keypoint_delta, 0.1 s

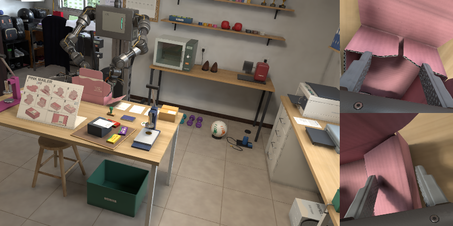R -624 848 2059, 6 87 -50, -95 20 24, 54. L -411 832 2026, -26 96 5, -16 1 -99, 69. Base. Camera 914, 5 42 90, 99 -13 0

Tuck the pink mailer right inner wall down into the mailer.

R514516496453513506477488500 L499509501503499503501501494
